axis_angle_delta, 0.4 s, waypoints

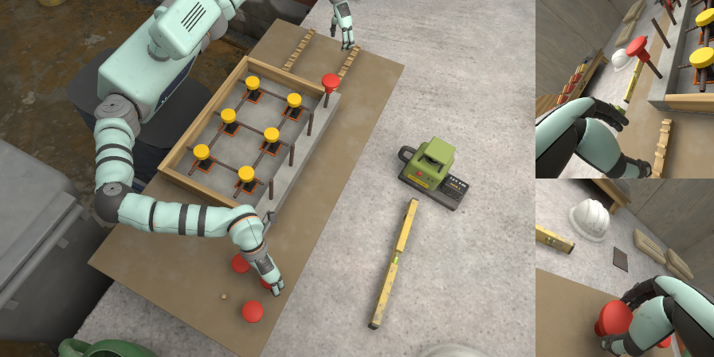R 739 -384 245, 0 0 -100, 86 -50 0, 43, tips 13 11 104, 18 67 105, 3 67 105. L 587 346 363, 0 0 -100, -82 57 0, 54, tips 13 -6 104, 17 -73 105, 4 -73 105. Base. Camera 843 -592 1217, -22 41 -88, 88 48 0

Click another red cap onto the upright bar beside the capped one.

right position: 0.0 0.2 2.3; rotation: -0.23 0.90 0.38 0.5; gripper: 2.9; thumb: 0.3 3.5 -1.0; index: -0.1 -2.5 -0.6; middle: 0.0 -1.4 -0.4
left position: 0.0 0.1 0.0; gripper: 5.4; thumb: 0.0 0.0 0.0; index: 0.0 0.0 0.0; middle: 0.0 0.0 0.0
base: 0.0 0.0 0.0
